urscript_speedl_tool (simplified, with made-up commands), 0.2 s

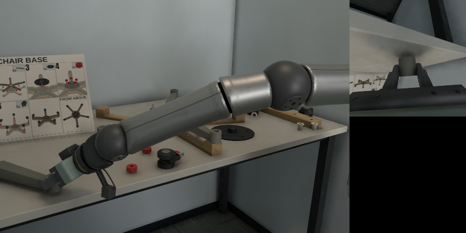R -288 392 730, -74 58 35, -42 0 -91, 36. Camera 427, 0 30 95, 100 -1 0

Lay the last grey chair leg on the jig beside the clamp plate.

speedl(in_tool([-0.109, -0.009, -0.081, 0.00, 0.00, 0.00]), a=5)
rq_move(196)
